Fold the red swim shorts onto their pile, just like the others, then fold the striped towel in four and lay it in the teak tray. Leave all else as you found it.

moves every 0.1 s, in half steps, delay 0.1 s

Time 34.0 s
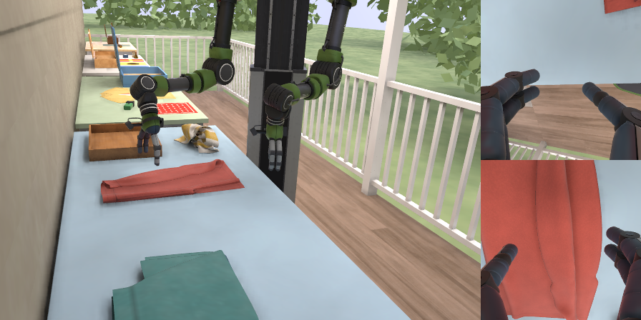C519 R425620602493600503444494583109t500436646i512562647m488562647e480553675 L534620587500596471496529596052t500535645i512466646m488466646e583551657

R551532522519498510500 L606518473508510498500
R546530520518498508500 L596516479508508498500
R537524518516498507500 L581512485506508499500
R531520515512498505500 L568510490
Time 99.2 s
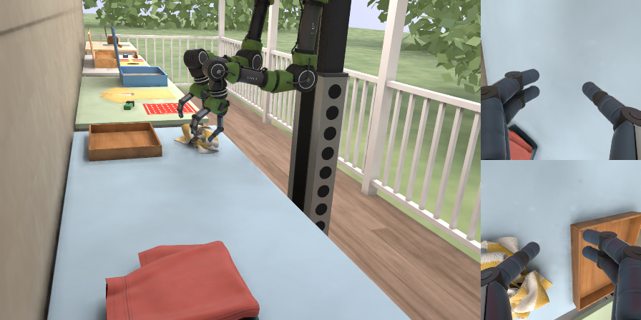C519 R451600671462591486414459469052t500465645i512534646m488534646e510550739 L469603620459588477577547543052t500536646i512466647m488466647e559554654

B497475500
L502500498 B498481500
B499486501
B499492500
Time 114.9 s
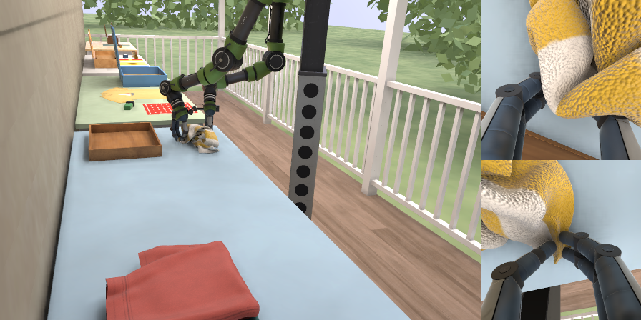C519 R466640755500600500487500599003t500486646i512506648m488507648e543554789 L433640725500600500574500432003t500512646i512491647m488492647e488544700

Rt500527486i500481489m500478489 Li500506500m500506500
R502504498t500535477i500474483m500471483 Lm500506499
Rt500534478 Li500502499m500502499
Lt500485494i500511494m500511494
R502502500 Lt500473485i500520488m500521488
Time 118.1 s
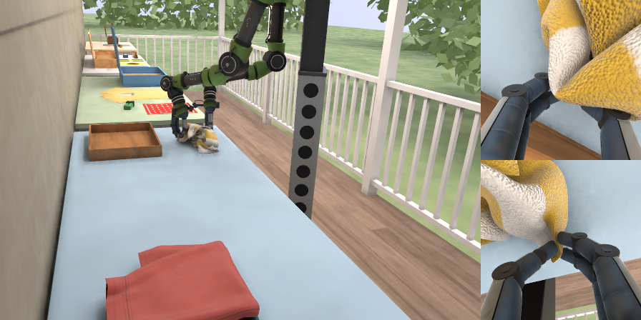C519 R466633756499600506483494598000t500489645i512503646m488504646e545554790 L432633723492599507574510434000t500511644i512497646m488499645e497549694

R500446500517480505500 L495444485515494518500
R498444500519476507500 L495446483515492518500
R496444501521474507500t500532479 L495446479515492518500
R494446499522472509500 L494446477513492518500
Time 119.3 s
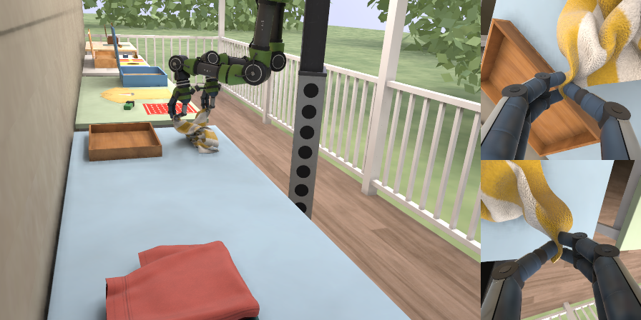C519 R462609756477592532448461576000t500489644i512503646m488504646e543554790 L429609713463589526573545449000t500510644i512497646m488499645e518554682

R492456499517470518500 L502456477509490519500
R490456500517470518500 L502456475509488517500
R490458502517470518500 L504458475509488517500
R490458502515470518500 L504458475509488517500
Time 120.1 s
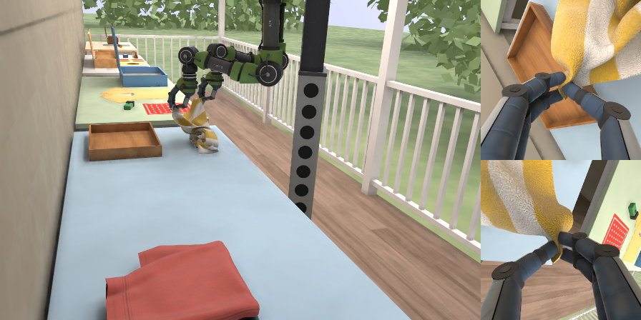C519 R457596756450579536437439548000t500489644i512503646m488504646e545554792 L429596706444578529568563463000t500510644i512497646m488499645e531554679

R492472501510480513500 L507472481506492513500
R494476501510482511500 L506476485506494511500
R496480501508486509500 L506482487505494507500
R496486501505490507500 L504486489503496506500
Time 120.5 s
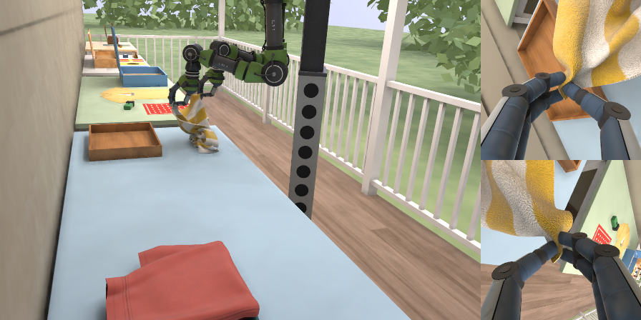C519 R455591756440573534437431536000t500489644i512503646m488503646e547554793 L430591702438572530565569469000t500510644i512497646m488499645e537553678

R498490500505492505500 L503490493503496504500
hold
hold
L502498500500500502500
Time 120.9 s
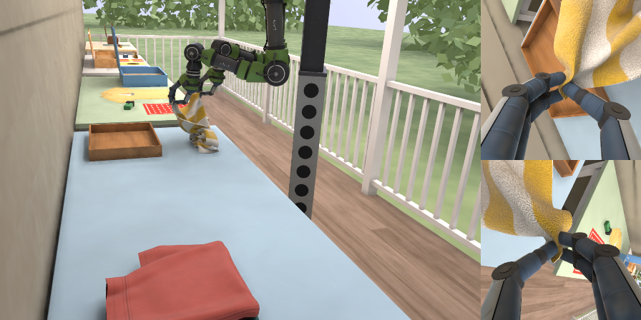C519 R455590756438571533437429532000t500489644i512503646m488503646e547554793 L430590701436571529565570471000t500510644i512497646m488499645e538553678

hold
hold
hold
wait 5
B499501500
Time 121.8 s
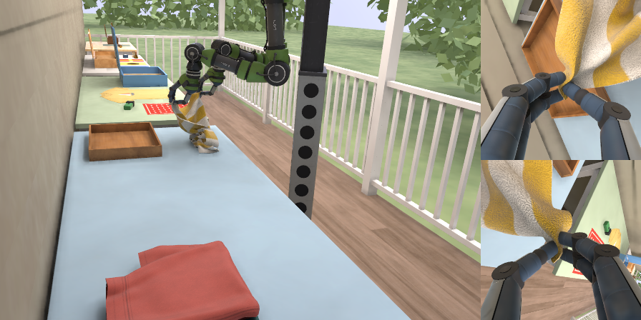C519 R455590756438571533437429532000t500489644i512503646m488503646e547554793 L430590701436571529565571471000t500510644i512497646m488499645e538553678

B496503503
B489507507
B481513512
B474518516
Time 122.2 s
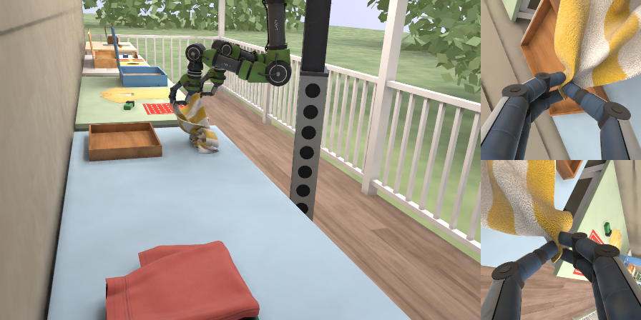C519 R456590754437571532436430532000t500489644i512503646m488503646e548554792 L432590698436571528565570471000t500510644i512497646m488499645e541553676

L509496493 B468523521
B461526525
B456530529
B451533532
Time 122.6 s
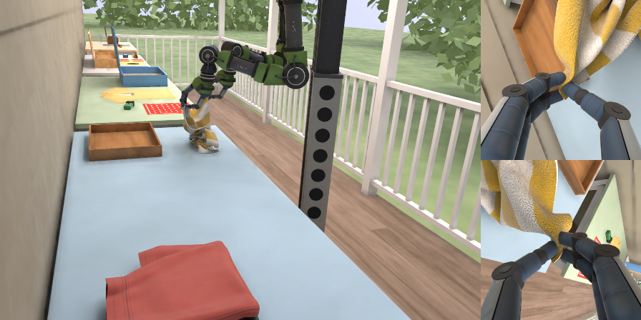C519 R470590732435571527434429527000t500489644i512503646m488503646e559554777 L450590675434571524567571476000t500510644i512497646m488499645e561553661

B447536534
B443538536
B441539538
B439540540
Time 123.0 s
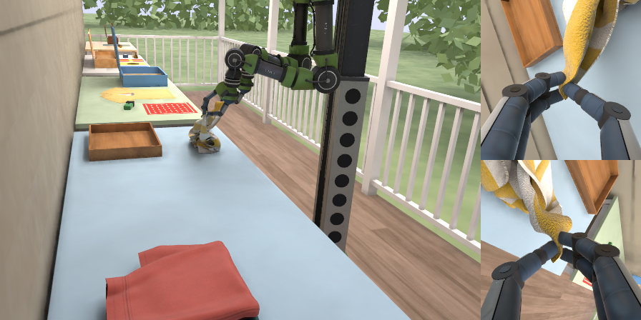C519 R488590709433571522432429521000t500489644i512503646m488503646e571554764 L473590650432571518569570482000t500510644i512497646m488499645e581553648

B438541540
B438541540
B439540539
B441539538
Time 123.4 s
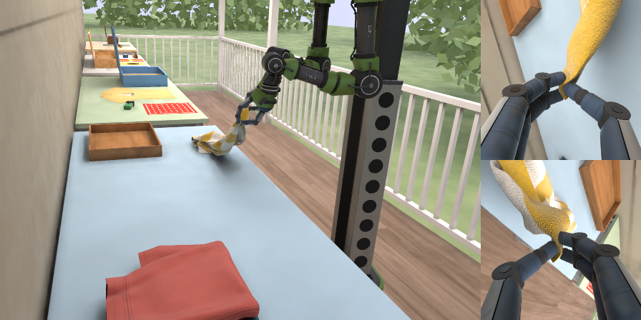C519 R518590678430571513430429512000t500489644i512503646m488503646e595554741 L511590618430571509570571492000t500510644i512497646m488499645e621553628

B444538536
B448535533
B452532531
B457529528
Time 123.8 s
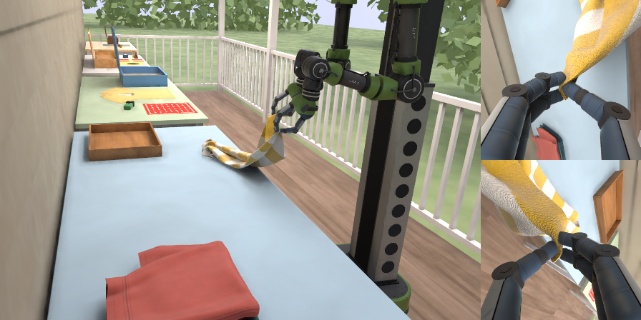C519 R543590657429571506430429505000t500489644i512503646m488503646e613554727 L542590596429571502571571498000t500510644i512497646m488499645e651553618

Rm500475485 B463526524
B469521520
B476516516
B483512511
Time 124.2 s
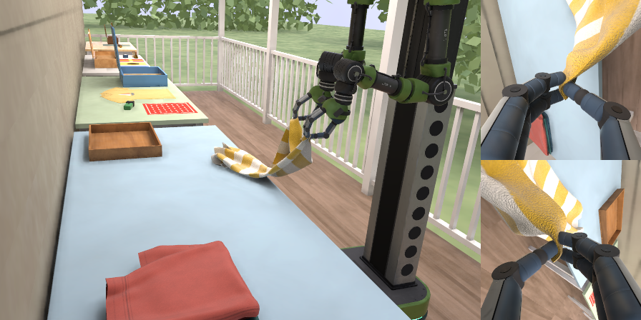C519 R560590645429570502429429501000t500489644i512503646m488503646e626554720 L563590585429571498571571503000t500510644i512497646m488499645e670553613

B490507506
hold
hold
hold
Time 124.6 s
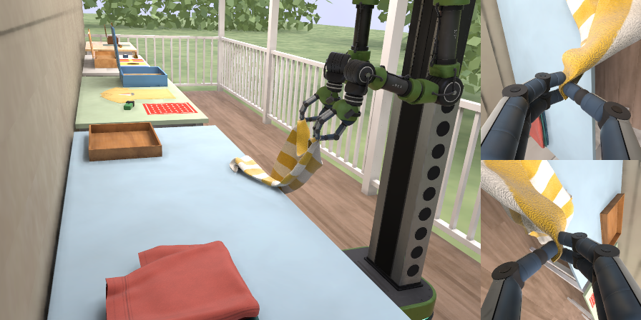C519 R563590644429571501429429500000t500489644i512503646m488503646e628554719 L566590583429571497571571503000t500510644i512497646m488499645e673553612

hold
hold
hold
hold
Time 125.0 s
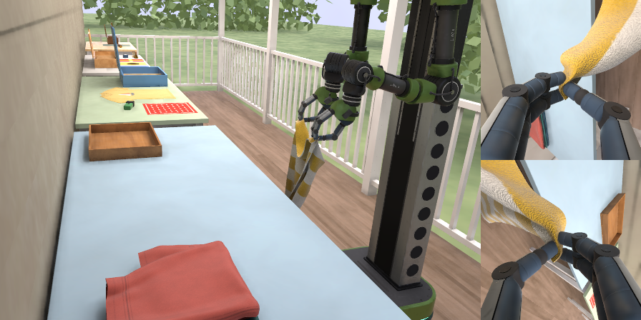C519 R563590644429571501429429500000t500489644i512503646m488503646e628554719 L566590583430571497571571503000t500510644i512497646m488499645e673553612

hold
hold
hold
hold
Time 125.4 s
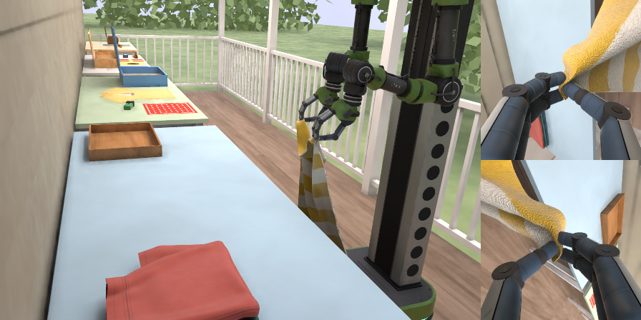C519 R563590644429571501429429500000t500489644i512503646m488503646e628554719 L566590583430571497571571503000t500510644i512497646m488499645e673553612

hold
hold
hold
hold
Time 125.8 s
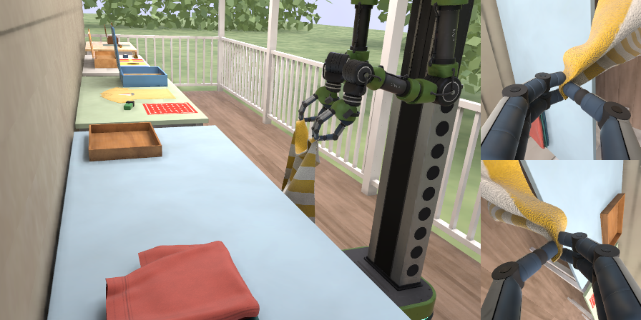C519 R563590644429571501429429500000t500489644i512503646m488503646e628554719 L566590583430571497571571503000t500510644i512497646m488499645e673553612

hold
hold
hold
hold
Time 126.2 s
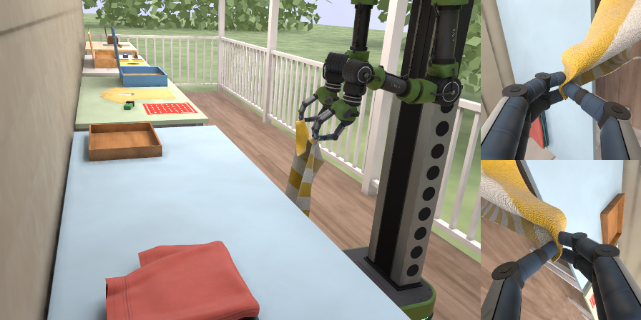C519 R563590644429571501429429500000t500489644i512503646m488503646e628554719 L566590583430571497571571503000t500510644i512497646m488499645e673553612

hold
hold
hold
hold
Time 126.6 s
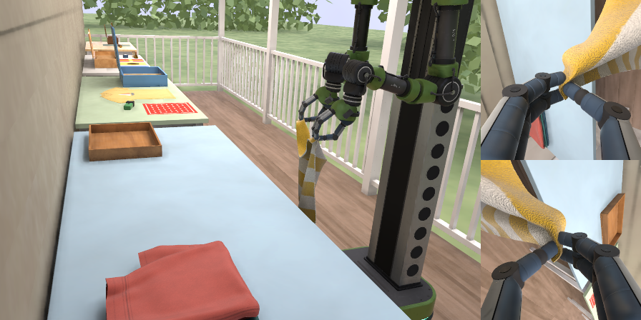C519 R563590644429571501429429500000t500489644i512503646m488503646e628554719 L566590583430571497571571503000t500510644i512497646m488499645e673553612

hold
hold
hold
hold
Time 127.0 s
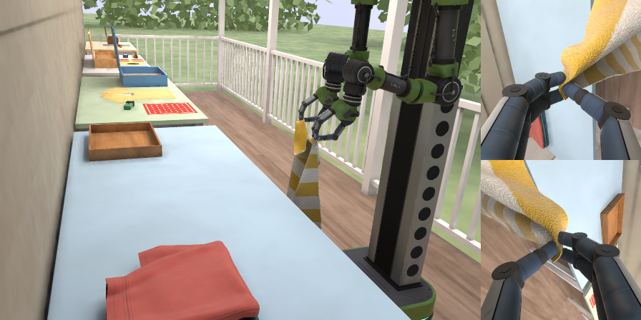C519 R563590644429571501429429500000t500489644i512503646m488503646e628554719 L566590583430571497571571503000t500510644i512497646m488499645e673553612

hold
hold
hold
hold
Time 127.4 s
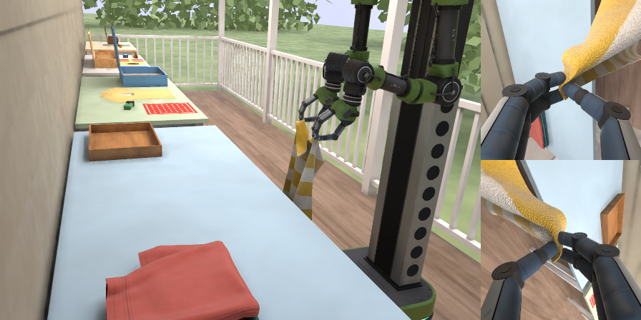C519 R563590644429571501429429500000t500489644i512503646m488503646e628554719 L566590583430571497571571503000t500510644i512497646m488499645e673553612

hold
hold
hold
hold
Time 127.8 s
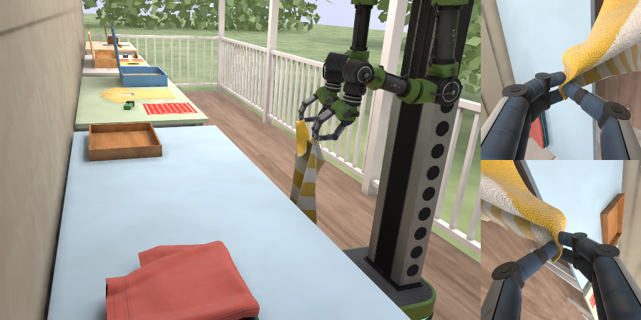C519 R563590644429571501429429500000t500489644i512503646m488503646e628554719 L566590583430571497571571503000t500510644i512497646m488499645e673553612

hold
hold
hold
hold
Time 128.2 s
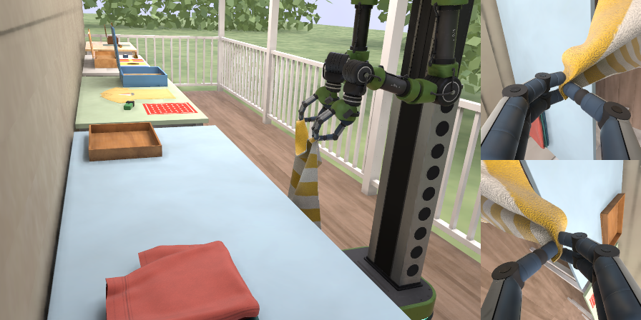C519 R563590644429571501429429500000t500489644i512503646m488503646e628554719 L566590583430571497571571503000t500510644i512497646m488499645e673553612

hold
hold
hold
hold
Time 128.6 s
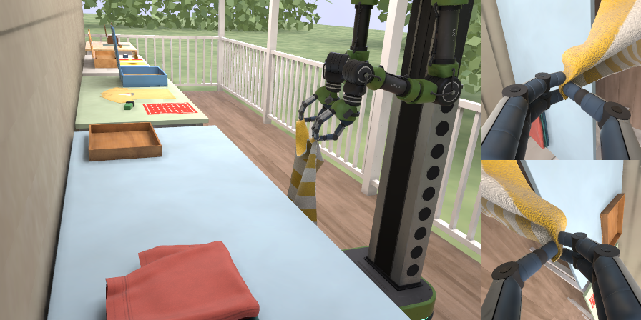C519 R563590644429571501429429500000t500489644i512503646m488503646e628554719 L566590583430571497571571503000t500510644i512497646m488499645e673553612

hold
hold
hold
hold
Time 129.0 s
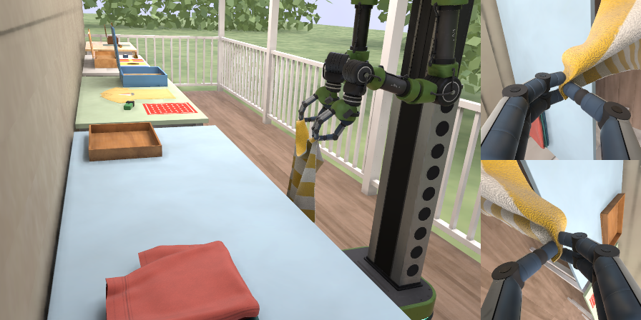C519 R563590644429571501429429500000t500489644i512503646m488503646e628554719 L566590583430571497571571503000t500510644i512497646m488499645e673553612

hold
hold
hold
hold
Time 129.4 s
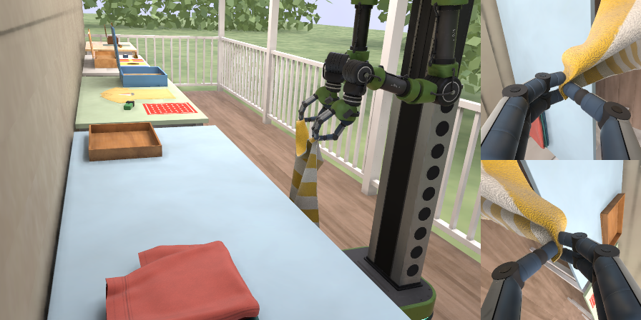C519 R563590644429571501429429500000t500489644i512503646m488503646e628554719 L566590583430571497571571503000t500510644i512497646m488499645e673553612

hold
hold
hold
hold
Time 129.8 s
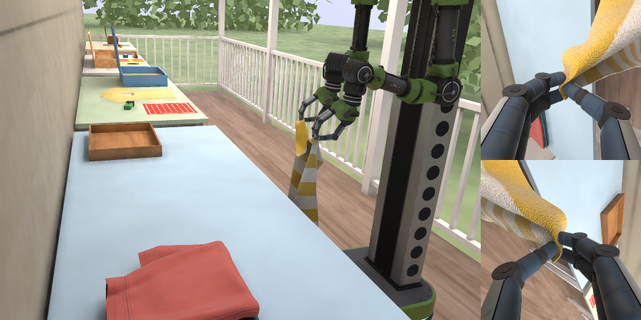C519 R563590644429571501429429500000t500489644i512503646m488503646e628554719 L566590583430571497571571503000t500510644i512497646m488499645e673553612

hold
hold
hold
hold
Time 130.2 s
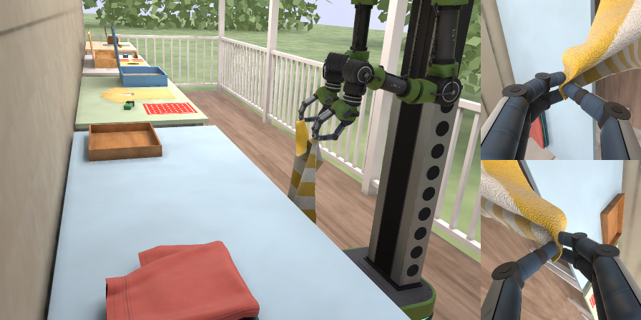C519 R563590644429571501429429500000t500489644i512503646m488503646e628554719 L566590583430571497571571503000t500510644i512497646m488499645e673553612

hold
hold
hold
hold
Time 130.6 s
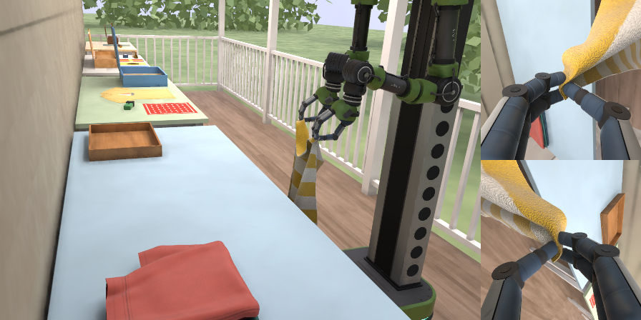C519 R563590644429571501429429500000t500489644i512503646m488503646e628554719 L566590583430571497571571503000t500510644i512497646m488499645e673553612

hold
hold
hold
hold
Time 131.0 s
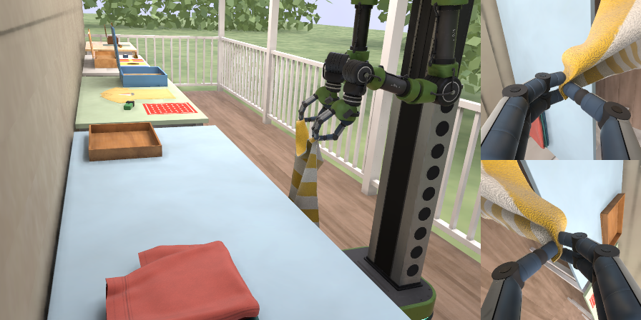C519 R563590644429571501429429500000t500489644i512503646m488503646e628554719 L566590583430571497571571503000t500510644i512497646m488499645e673553612

hold
hold
hold
hold
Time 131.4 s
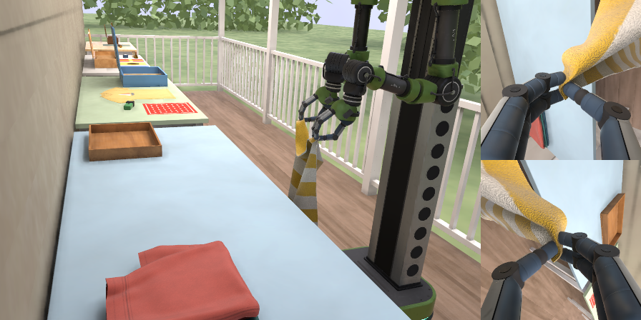C519 R563590644429571501429429500000t500489644i512503646m488503646e628554719 L566590583430571497571571503000t500510644i512497646m488499645e673553612

hold
hold
hold
hold
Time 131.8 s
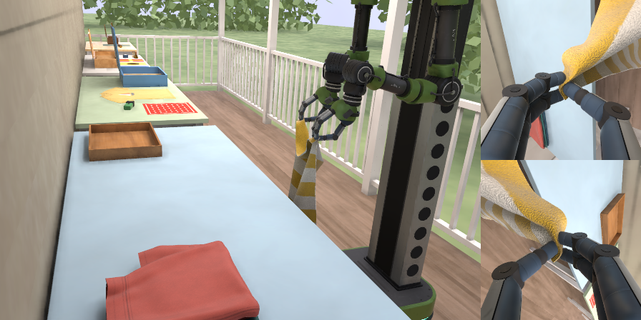C519 R563590644429571501429429500000t500489644i512503646m488503646e628554719 L566590583430571497571571503000t500510644i512497646m488499645e673553612

hold
hold
hold
hold
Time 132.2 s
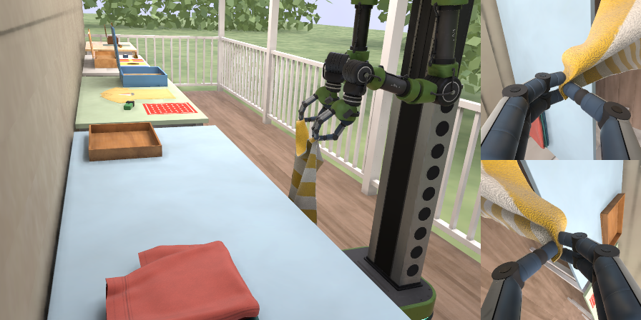C519 R563590644429571501429429500000t500489644i512503646m488503646e628554719 L566590583430571497571571503000t500510644i512497646m488499645e673553612

hold
hold
hold
R501498503
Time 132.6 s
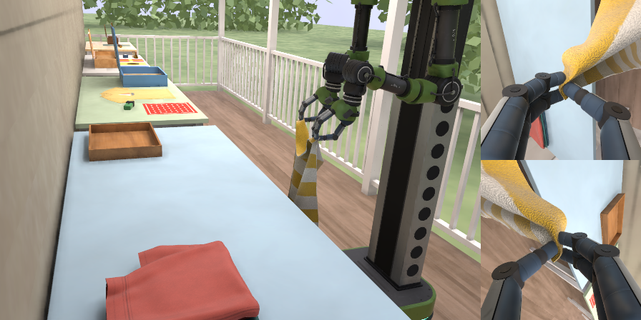C519 R563590644429571501429429500000t500489644i512503646m488503646e628554719 L566590583430571497571571503000t500510644i512497646m488499645e673553612

R499498504 L501496503
R496496505499498502500 L501496503499498502500
R496494507 L499494504
R493492508499496502500 L499492504499496502500
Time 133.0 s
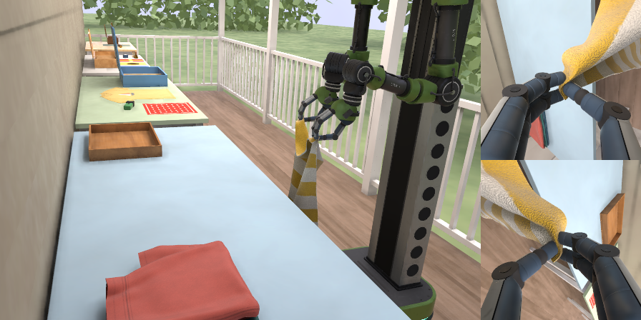C519 R562590644429571501429429500000t500489644i512503646m488503646e628554719 L566590583429571496571571504000t500510644i512497646m488499645e673553612

R490492511499496502500 L499490504
R487490515499494502500 L499490504499496502500
R484490516499494504500 L496490505499496504500
R482488517501494504500 L496488505501494504500
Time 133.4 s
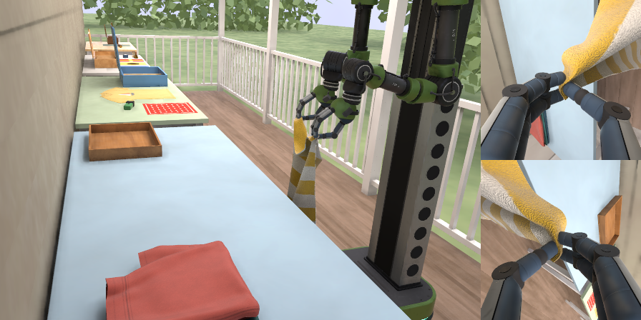C519 R560589645429570499430429498000t500489644i512503646m488503646e629554720 L565589584429570495570571505000t500510644i512497646m488499645e673553612

R479486518501494504500 L494486506501494504500
R477484520501492504500 L494484506501494504500
R474484521498492506500 L494482506498494506500
R471482524498490506500 L493482508498492506500
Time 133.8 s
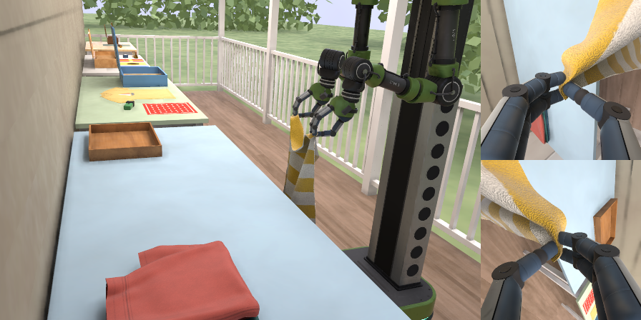C519 R557587648427568496432427496000t500489644i512503646m488503646e630553721 L564587585428569493568573507000t500510644i512497646m488499645e673553612

R468480527498490506500 L491480508498492506500
R467480529500490506500 L491480508500490506500
R465480529500490506500 L489478509500490506500
R465478529499490508500 L491478510500490506500
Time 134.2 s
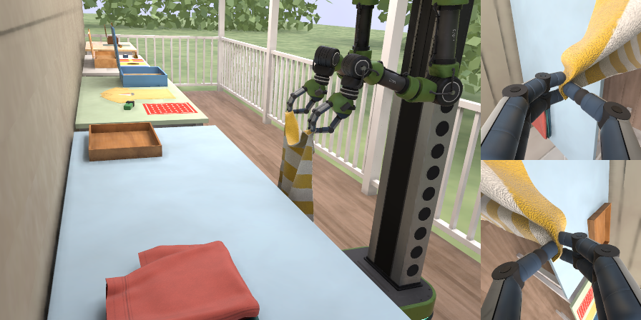C519 R551584652426566491434425493000t500489644i512503646m488503646e632553722 L562584585426566489566575509000t500510644i512497646m488499645e673553611

R463478528499490508500 L491478510498492508500
R465478529499490508500 L491478508498492508500
R465478529500490506500 L491478510498492508500
R465478529500490506500 L491480508500490506500
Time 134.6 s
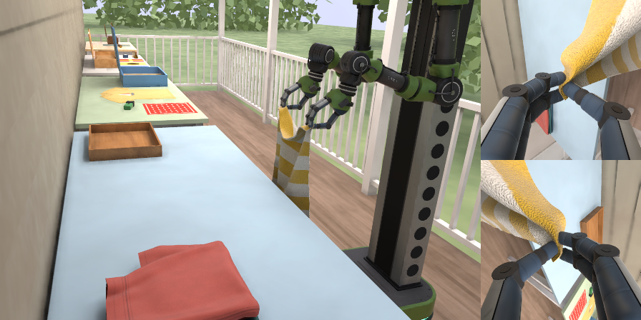C519 R545580656424563487438423490000t500489644i512503646m488503646e634553722 L560580587424563485562577511000t500510644i512497646m488499645e673553611

R466480527500490506500 L491480508500490506500
R468482527498490506500 L491480508500492506500
R470482526498490506500 L491482508500492506500
R474482523498490506500 L493482508498494506500
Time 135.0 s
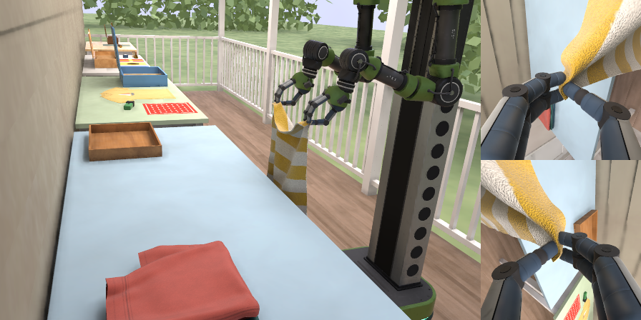C519 R539578660423561482440421487000t500489644i512503646m488503646e635553722 L558577588423561481559579514000t500510644i512497646m488499645e673553610

R476484522500492506500 L494484506499494504500
R479486518501494504500 L494484504499494504500
R480486517501494504500 L496486505501494504500
R482488515499494504500 L496488505
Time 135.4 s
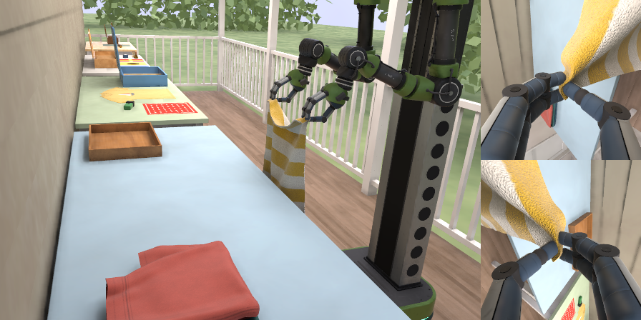C519 R535575663422559479443419484000t500489644i512503646m488503646e636553721 L557575588422559478557581516000t500510644i512497646m488499645e672553609

R485490514 L496490505499496504500
R488490511499496502500 L497492503499496502500
R491492510499496502500 L499492504499496502500
R494492506
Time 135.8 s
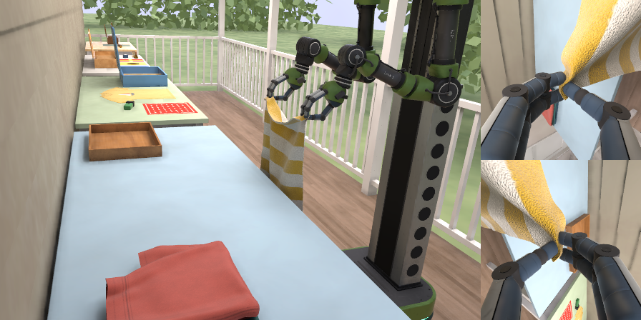C519 R532574665422558476445418483000t500490644i512503646m488503646e636553719 L556574589422558476555582517000t500510644i512497646m488499645e671553609

R496496505 L501494503499498502500
R499496504 L502496501
hold
hold
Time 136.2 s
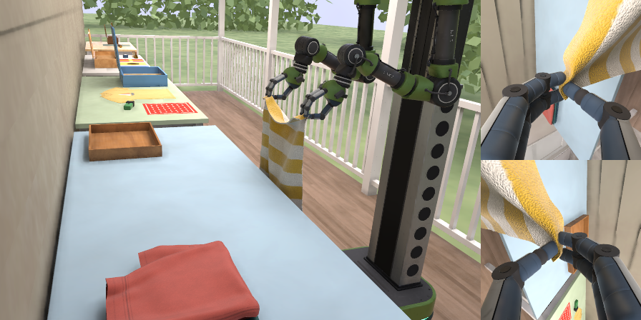C519 R532573666422558475445418483000t500490644i512503646m488503646e636553719 L556573589422557475555582517000t500510644i512497646m488499645e671553609

R502498501
hold
hold
hold
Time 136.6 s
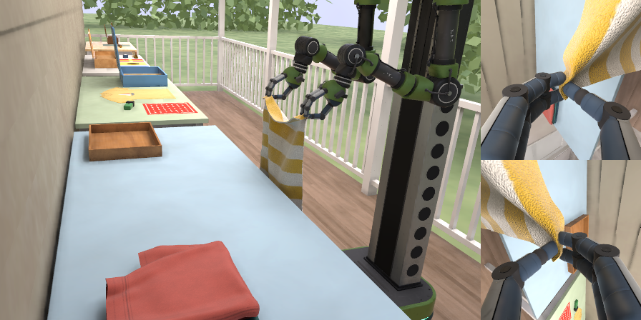C519 R531573666422558475445418483000t500490644i512503646m488503646e636553719 L556573589422557475555582517000t500510644i512497646m488499645e671553609

hold
hold
hold
hold
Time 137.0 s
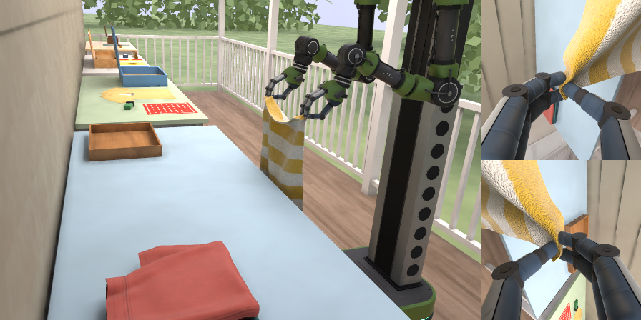C519 R531573666422558475445418483000t500490644i512503646m488503646e636553719 L556573589422557475555582517000t500510644i512497646m488499645e671553609

hold
hold
hold
hold
